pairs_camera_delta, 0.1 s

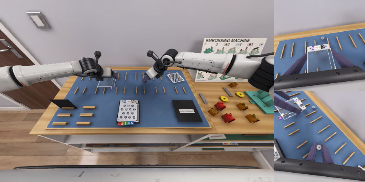R 58 -79 644, -35 28 89, 70 -55 45, 21. L -208 -98 650, 0 3 100, 100 0 0, 111. Base. Head 0 50. Camera 1353, 0 -64 -77

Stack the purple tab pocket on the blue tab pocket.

R: position x=+25 y=+33 z=-27 rotation rx=-0.6 ry=-0.1 rz=-0.1 grip=-10 | L: position x=+22 y=+30 z=-34 rotation rx=-0.4 ry=+0.1 rz=-0.1 grip=-4 | base forward=+0 left=+0 turn_left=+0.0 | head pan=+0.1 tilt=-0.1
